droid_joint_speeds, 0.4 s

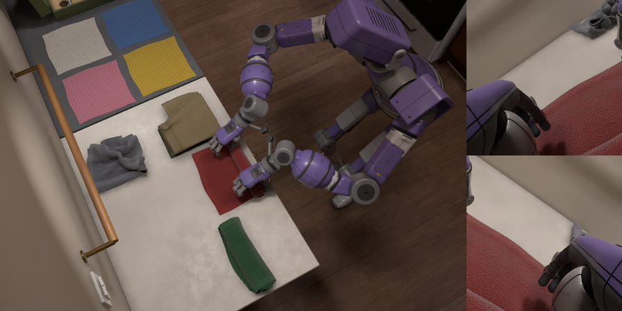R joints 100 35 -81 96 31 -66 70, 634 -90 855, 16 3 -99, 99 0 16, 42, tips 15 18 124, 21 76 125, 4 75 125, -13 76 121. L joints 81 25 -55 95 19 -76 54, 634 69 854, 16 -4 -99, -99 0 -16, 42, tips 15 -18 125, 21 -75 125, 4 -76 125, -12 -76 122. Torso joints 376. Base. Camera 961 620 2415, -20 -39 -90, -89 46 0

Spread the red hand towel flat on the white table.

[0.01, 0.03, 0.02, 0.07, -0.02, -0.03, 0.02, 0.56, 0.000, 0.000, 0.000, 0.000, 0.000, 0.000, 0.000, 0.000, 0.000, 0.000, 0.000, 0.000, 0.01, 0.01, 0.01, 0.06, -0.02, -0.04, 0.01, 0.56, 0.000, 0.000, 0.000, 0.000, 0.000, 0.000, 0.000, 0.000, 0.000, 0.000, 0.000, 0.000, 0.000, 0.000, 0.000, 0.000]
